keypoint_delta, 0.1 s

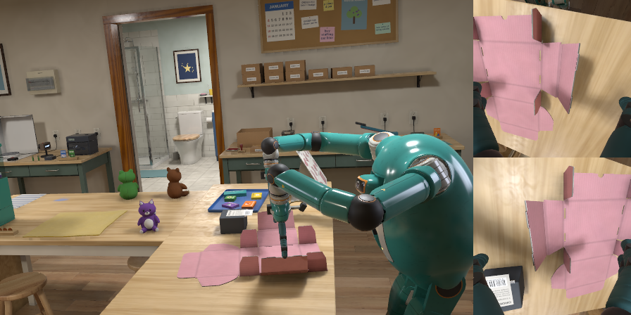R 108 576 1770, 0 98 -21, -1 -21 -98, 126, tips 0 -99 128, 12 101 130, -12 101 129. L 102 575 1382, 0 98 21, -1 21 -98, 126, tips 0 102 126, 12 -102 129, -12 -101 129. Base. Camera 732, -2 21 98, 100 8 0

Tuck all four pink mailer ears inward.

R500500500t500497498i500501499m500501499 Lt500500500i500500500m500498499 B500500500
